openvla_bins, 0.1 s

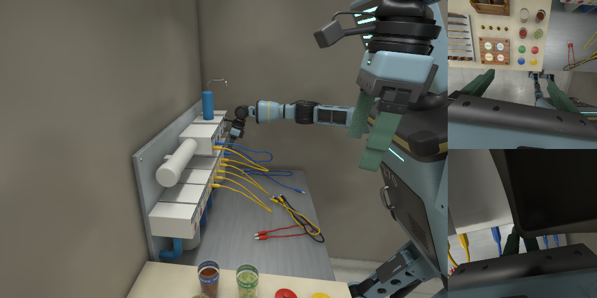R 31 -5 1344, -31 88 35, 15 -32 94, 13. L 196 -8 354, -10 90 42, 32 -37 87, 110. Base. Camera 693, -3 -92 -38

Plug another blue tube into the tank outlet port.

128 128 128 128 128 128 1 128 128 128 128 128 128 255 128 128 128
